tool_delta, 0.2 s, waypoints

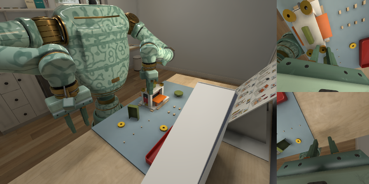R -212 291 321, 0 100 0, -73 0 -69, 34. L 37 329 595, 0 100 0, 27 0 -96, 23. Base. Camera 450, -3 49 87, 100 7 0

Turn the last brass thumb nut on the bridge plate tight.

R500500500499501500500 L500500500500500494509 B500500500
